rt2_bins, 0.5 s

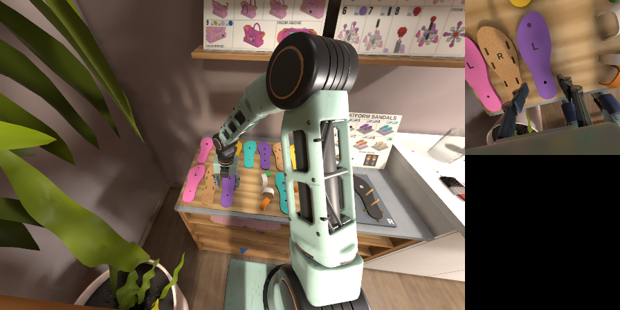R 414 219 80, 1 0 -100, 0 -100 0, 73. Base. Camera 0 144 715, 69 8 -72, 12 -99 0

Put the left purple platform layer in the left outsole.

0 128 127 95 128 128 128 120 128 128 128
